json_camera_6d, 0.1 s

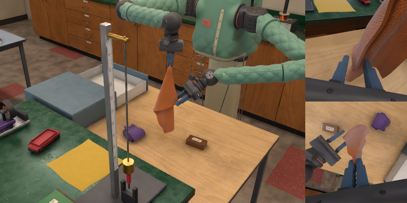R 86 -184 1587, -1 86 51, -100 -6 7, 4. L 121 0 1648, -81 58 6, -29 -50 82, 31. Base. Camera 1065, 2 -86 -51
{"right": {"position": [0.086, -0.184, 1.587], "rotation": [-0.091, 0.509, -0.856, -0.996, -0.058, 0.071], "gripper": 0.004}, "left": {"position": [0.121, 0.000, 1.648], "rotation": [-0.508, -0.643, -0.573, -0.293, -0.497, 0.817], "gripper": 0.031}, "base": [0.000, 0.000, 0.000]}

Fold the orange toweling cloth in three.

{"right": {"position": [0.084, -0.185, 1.588], "rotation": [-0.092, 0.508, -0.856, -0.996, -0.057, 0.073], "gripper": 0.000}, "left": {"position": [0.123, -0.004, 1.649], "rotation": [-0.507, -0.644, -0.573, -0.293, -0.496, 0.817], "gripper": 0.031}, "base": [0.000, 0.000, 0.000]}
